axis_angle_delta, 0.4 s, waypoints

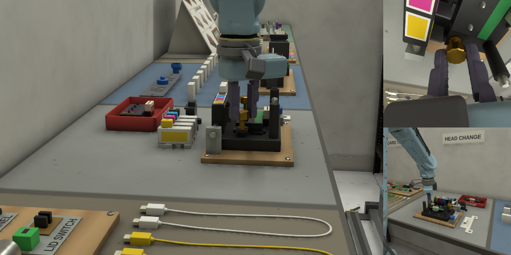R 454 91 924, 1 0 -100, -86 -51 0, 20. Base. Camera 406 961 1141, 13 -95 -27, -99 -14 -1

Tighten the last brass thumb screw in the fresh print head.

position: 0.4 -0.5 0.0; rotation: 0.01 0.01 -1.00 31.7; gripper: 3.5
base: 0.0 0.0 0.0
